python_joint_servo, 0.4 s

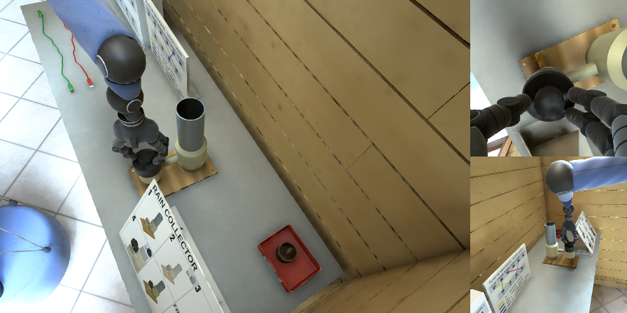R joints 90 -1 111 115 70 -9 -142, 487 -635 189, 0 -1 -100, 49 -87 1, 47, tips 0 -35 176, 15 34 178, -15 34 178. Torso joints 881. Base. Camera 178 -982 971, 49 12 -87, 43 -89 12
arm.servo_j([1.577, -0.021, 1.941, 2.013, 1.222, -0.161, -2.479])
arm.gripper.move(0.047)
arm.move_thumb(0.000, -0.035, 0.176)
arm.move_index(0.015, 0.034, 0.178)
arm.move_middle(-0.015, 0.034, 0.178)
torso.move(0.881)
base.move(0.000, 0.000, 0.000)

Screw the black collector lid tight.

arm.servo_j([1.577, -0.018, 1.940, 2.011, 1.224, -0.160, -2.486])
arm.gripper.move(0.039)
arm.move_thumb(0.000, -0.029, 0.176)
arm.move_index(0.015, 0.029, 0.178)
arm.move_middle(-0.015, 0.028, 0.178)
